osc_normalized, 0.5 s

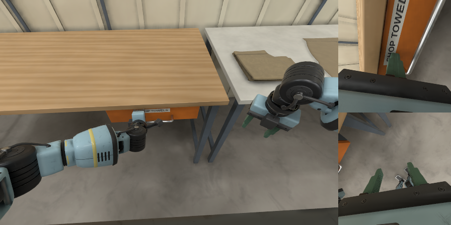R 448 -303 901, 10 -1 -99, -56 -83 -5, 60. L 645 100 757, 89 1 -46, -46 0 -89, 0. Base. Head -3 50. Camera 183 -4 1324, 64 -3 -77, -5 -100 0

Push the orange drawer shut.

[0.000, 0.000, 0.000, 0.000, 0.000, 0.000, -0.09, -0.080, -0.002, 0.009, 0.000, 0.000, 0.000, 0.73, 0.000, 0.000, 0.000, 0.000, 0.000]
